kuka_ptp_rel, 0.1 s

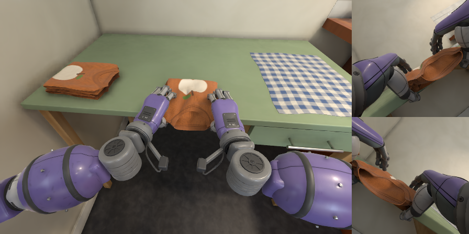R joints 88 45 -86 126 -33 -72 92, 568 -67 809, 76 11 -64, 63 10 77, 74, tips 15 2 124, 21 90 125, 4 91 125, -13 91 122. L joints 67 44 -60 126 -32 -53 77, 567 66 809, 74 -20 -64, -62 17 -77, 70, tips 15 -6 125, 21 -90 126, 4 -92 125, -12 -89 122. Torso joints 264. Base. Head 6 46. Camera 208 8 1147, 69 7 -72, 10 -100 0

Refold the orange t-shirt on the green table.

R: PTP_REL {A1 -0.11, A2 0.06, A3 -0.01, A4 0.17, A5 -0.10, A6 -0.10, A7 -0.03}
R: GRIP(50.4)
R: SET_thumb({thumb_x 0.8, thumb_y 10.0, thumb_z -0.2})
R: SET_index({index_x 0.0, index_y -5.6, index_z 0.0})
R: SET_middle({middle_x 0.0, middle_y -3.0, middle_z 0.0})
L: PTP_REL {A1 0.11, A2 0.01, A3 0.03, A4 0.10, A5 0.21, A6 -0.08, A7 -0.13}
L: GRIP(63.7)
L: SET_thumb({thumb_x 0.0, thumb_y -8.2, thumb_z 0.3})
L: SET_index({index_x 0.0, index_y 5.2, index_z 0.3})
L: SET_middle({middle_x 0.0, middle_y 3.1, middle_z 0.0})
L: SET_ring({ring_x 0.0, ring_y 3.6, ring_z 0.0})
